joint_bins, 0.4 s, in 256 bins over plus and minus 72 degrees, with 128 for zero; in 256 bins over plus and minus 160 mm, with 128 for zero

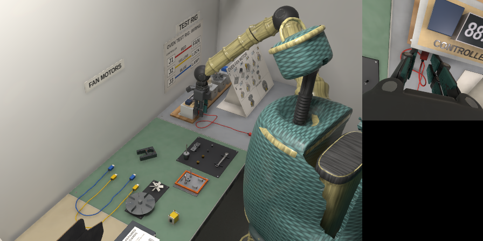R joints 126 34 25 102 118 47 26, 746 -294 66, 0 0 -100, 23 -97 0, 34. Torso joints 697. Base. Camera -414 1018 1276, 57 -57 -59, -70 -71 1

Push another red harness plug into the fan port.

136 134 126 138 120 128 117 77 128 128 128 128
